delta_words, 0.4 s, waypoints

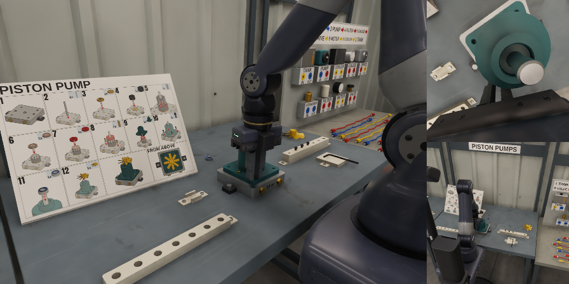R 102 297 593, 0 100 0, 88 0 47, 13. Base. Camera 352, 0 34 94, 100 -1 0

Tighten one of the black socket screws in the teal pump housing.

R left 2 near 1 cw 28 close 13 B500500500
